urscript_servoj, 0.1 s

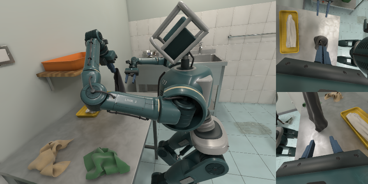R joints 97 76 -89 101 142 -74 -69, 423 -250 979, 1 81 -59, 100 -1 1, 50. L joints 104 16 -56 80 112 -102 -19, 421 -13 1143, -6 -48 -87, -99 11 1, 2. Torso joints 276. Base. Camera 64 645 1330, 29 -86 -42, -96 -27 -10
servoj([1.6911, 1.3303, -1.5533, 1.7629, 2.4834, -1.2907, -1.2069]) # right
rq_move(139) # right
servoj([1.8135, 0.2857, -0.9810, 1.4039, 1.9500, -1.7791, -0.3326]) # left
rq_move(250) # left
set_torso([0.276])
set_base([0.000, 0.000, 0.0000])

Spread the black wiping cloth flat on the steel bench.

servoj([1.6432, 1.3739, -1.5324, 1.7750, 2.6089, -1.2578, -1.2838]) # right
servoj([1.8463, 0.2520, -0.9230, 1.3340, 1.9850, -1.7772, -0.3553]) # left
rq_move(253) # left
